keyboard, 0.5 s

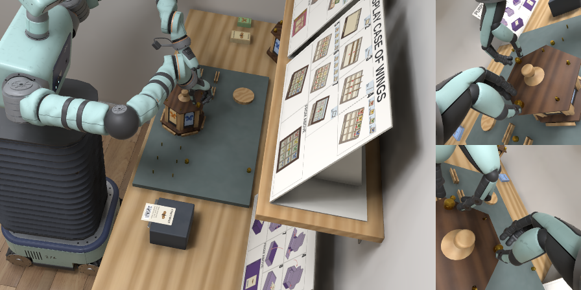R 45 1223 1236, -2 100 0, 94 2 34, 17, tips 12 24 105, 21 54 106, 5 53 105. L 7 1221 1336, -1 100 -4, -77 2 64, 17, tips 12 -24 105, 20 -53 106, 5 -55 105. Base. Camera 2199, 7 76 65, 100 -9 0

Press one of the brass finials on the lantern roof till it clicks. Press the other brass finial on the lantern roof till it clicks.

R> d18 f3 w4 z8 index -1 -1 0 middle 0 1 0 L> d16 f3 s9 i2 l1 z7 thumb 1 -1 0 index 0 1 0
